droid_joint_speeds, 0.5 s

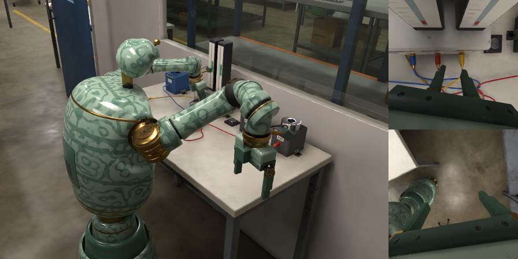R joints 129 9 64 102 12 129 13, 236 -568 294, 0 0 -100, 0 -100 0, 110. L joints 97 54 -79 96 107 -98 67, 601 306 100, 32 -2 -95, -7 -100 0, 34. Torso joints 247. Base. Camera -274 -1166 875, 43 76 -49, 88 -48 2

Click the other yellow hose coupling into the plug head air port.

[0.00, 0.00, 0.00, 0.00, 0.00, 0.00, 0.00, 0.00, -0.06, 0.21, 0.14, -0.17, 0.50, -0.30, -1.25, 0.69, 0.000, 0.000, 0.000, 0.000]
